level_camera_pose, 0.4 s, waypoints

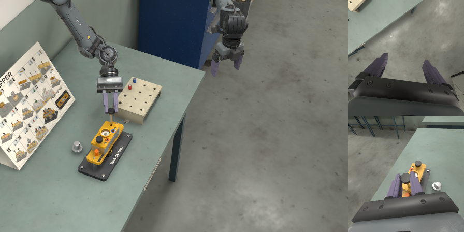R -127 1265 1243, 13 53 -83, -99 -1 -16, 24. L 298 1168 1405, 0 100 0, 88 0 47, 94. Base. Camera 1461, 6 72 70, 100 -8 0
R468816561513553417401499484024 L574792601500600500588500547094 B500500500

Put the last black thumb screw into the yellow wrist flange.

R468817561513554417401499485000 B500499500
